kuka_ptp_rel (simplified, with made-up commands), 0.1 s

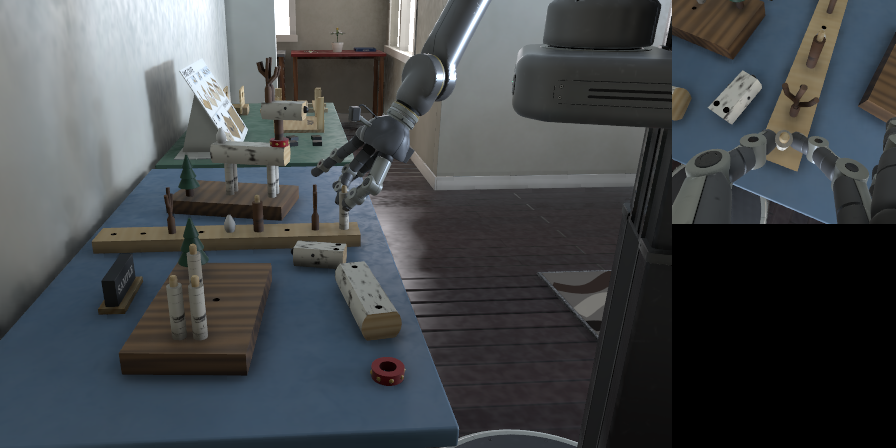R joints 77 63 39 135 -19 -11 19, 455 -84 91, 48 38 -79, 63 -78 0, 12, tips 0 -20 175, 30 117 163, 0 16 178, -30 118 162. Torso joints 902. Camera 164 927 438, 28 -89 -36, -96 -30 0

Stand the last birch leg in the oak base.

PTP_REL {A1 0.35, A2 -1.09, A3 0.82, A4 0.54, A5 0.24, A6 0.58, A7 0.26}
GRIP(0.0)
SET_index({index_x 0.0, index_y -1.6, index_z 0.8})
SET_middle({middle_x 0.0, middle_y -0.9, middle_z 0.1})
SET_ring({ring_x 0.0, ring_y -2.4, ring_z 1.9})
